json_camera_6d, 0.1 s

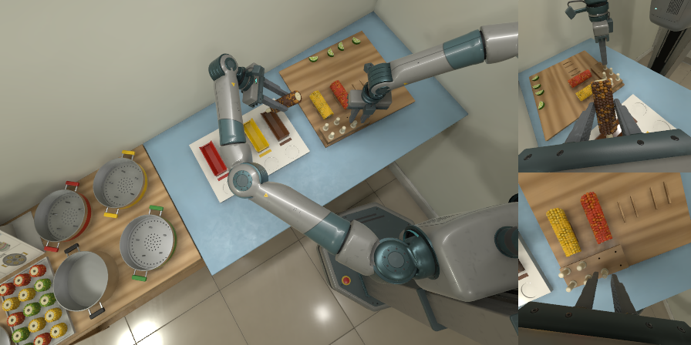R 367 -201 1051, 7 26 96, 100 4 -8, 30. L 88 -252 997, 75 22 62, -6 96 -26, 45. Base. Camera 1086, -7 -25 -96
{"right": {"position": [0.367, -0.201, 1.051], "rotation": [0.055, -0.966, 0.254, 0.996, 0.036, -0.078], "gripper": 0.030}, "left": {"position": [0.088, -0.252, 0.997], "rotation": [0.657, -0.153, -0.738, -0.065, 0.964, -0.257], "gripper": 0.045}, "base": [0.000, 0.000, 0.000]}

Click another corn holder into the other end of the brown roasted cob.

{"right": {"position": [0.369, -0.193, 1.079], "rotation": [0.054, -0.967, 0.249, 0.996, 0.034, -0.084], "gripper": 0.030}, "left": {"position": [0.088, -0.252, 0.997], "rotation": [0.657, -0.153, -0.738, -0.064, 0.964, -0.257], "gripper": 0.033}, "base": [0.000, 0.000, 0.000]}
